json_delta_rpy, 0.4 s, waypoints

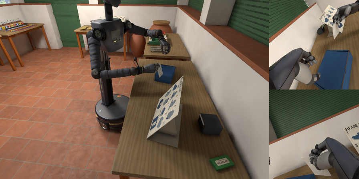R 591 -19 228, 23 94 -23, 87 -10 48, 0, tips 15 41 123, 23 52 125, 6 52 124, -10 43 56, -22 42 51. L 521 270 239, 22 -11 -97, -82 51 -25, 31, tips 15 -25 124, 21 -70 125, 4 -71 125, -12 -70 122, -27 -73 109. Base. Camera 1080 -1087 780, -46 68 -57, 82 57 0

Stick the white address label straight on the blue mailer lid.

{"right": {"position": {"x": 4.7, "y": 95.0, "z": -13.7}, "rotation": {"roll": -0.4, "pitch": 0.3, "yaw": 1.0}, "thumb": {"thumb_x": -1.2, "thumb_y": 9.2, "thumb_z": -3.1}, "index": {"index_x": -1.1, "index_y": -5.9, "index_z": -2.3}, "middle": {"middle_x": -0.2, "middle_y": -4.8, "middle_z": -2.7}, "ring": {"ring_x": -0.1, "ring_y": 0.2, "ring_z": -0.1}, "little": {"little_x": 0.5, "little_y": -0.4, "little_z": 0.3}}, "left": {"position": {"x": 12.3, "y": 16.0, "z": -51.1}, "rotation": {"roll": 3.2, "pitch": 5.4, "yaw": -4.6}, "thumb": {"thumb_x": 0.0, "thumb_y": 0.8, "thumb_z": 0.0}, "index": {"index_x": 0.5, "index_y": -0.1, "index_z": 0.0}, "middle": {"middle_x": 0.0, "middle_y": 1.4, "middle_z": 0.4}, "ring": {"ring_x": 0.0, "ring_y": 0.2, "ring_z": 0.1}, "little": {"little_x": -0.1, "little_y": -0.4, "little_z": 0.0}}}
